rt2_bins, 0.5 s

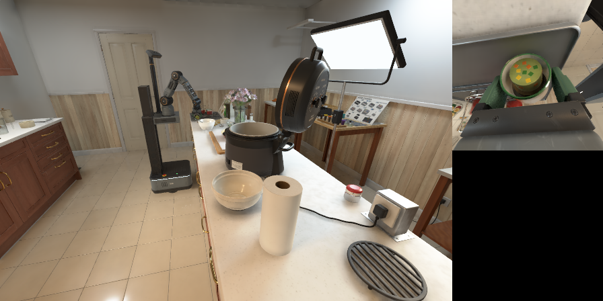R 382 -116 47, -2 38 -92, -100 -4 0, 81. Base. Camera 204 -2320 545, 21 89 -40, 97 -24 -1

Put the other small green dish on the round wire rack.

0 128 122 127 195 131 129 36 128 128 128
